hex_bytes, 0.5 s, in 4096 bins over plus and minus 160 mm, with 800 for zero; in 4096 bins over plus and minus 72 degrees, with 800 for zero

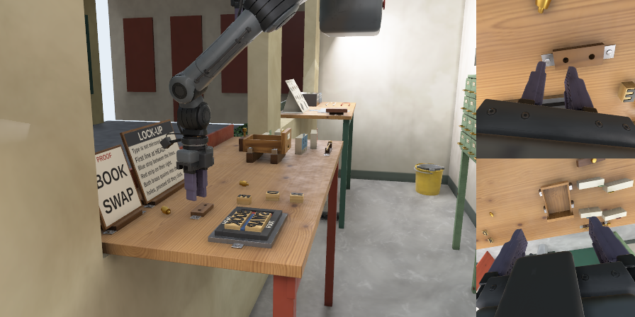R 19 -156 1873, 0 100 0, 29 0 96, 94. L -112 332 1113, 0 100 0, 57 0 82, 30. Base. Camera 395, 0 21 98, 100 1 0

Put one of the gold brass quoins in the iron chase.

800800800800800800000BA9666822803802908AE4800800800
